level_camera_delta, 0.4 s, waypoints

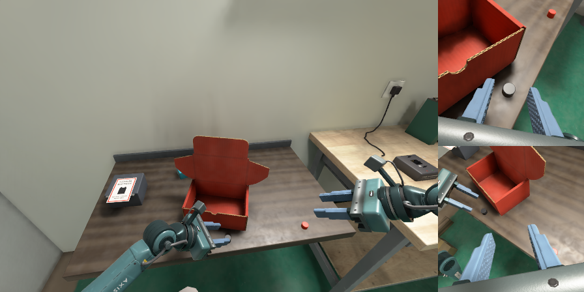R 257 386 285, -60 66 45, 59 -1 80, 45. L 5 555 303, 68 62 38, 48 0 -88, 45. Base. Head -8 36. Camera 616, 0 59 81, 100 0 0

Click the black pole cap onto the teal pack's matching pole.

R500500500500500500500 L503503501500500500500
